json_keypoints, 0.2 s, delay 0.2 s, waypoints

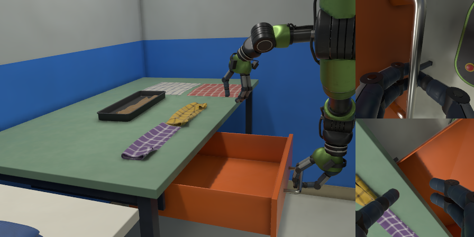R 408 -183 918, 21 0 -98, -85 49 -18, 42, tips 0 -30 145, 12 29 146, -12 29 147. L 162 19 697, 67 0 -74, -74 0 -67, 0, tips 0 2 143, 12 -4 145, -12 -3 145. Base. Camera 123 1031 1204, 37 -88 -28, -93 -37 -5
{"right": {"points": [382.6, -182.7, 1035.1, 433.9, -197.9, 923.3, 381.2, -167.2, 912.1], "thumb": [0.0, -30.4, 145.0], "index": [11.5, 28.7, 146.5], "middle": [-11.5, 28.9, 146.7]}, "left": {"points": [81.1, 18.2, 785.6, 154.2, 18.6, 689.8, 169.0, 18.6, 703.2], "thumb": [0.0, 2.0, 143.4], "index": [11.5, -3.6, 144.6], "middle": [-11.5, -3.1, 144.7]}, "base": [0.0, 0.0, 0.000]}

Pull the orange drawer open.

{"right": {"points": [382.0, -183.0, 1034.4, 433.4, -198.2, 922.6, 380.6, -167.4, 911.4], "thumb": [0.0, -30.4, 144.9], "index": [11.5, 29.5, 146.4], "middle": [-11.5, 29.0, 146.6]}, "left": {"points": [68.5, 17.2, 789.0, 140.5, 17.7, 692.4, 155.9, 17.5, 706.1], "thumb": [0.0, -19.8, 129.0], "index": [11.5, 11.9, 136.2], "middle": [-11.5, 13.0, 135.9]}, "base": [0.0, -0.1, 0.000]}
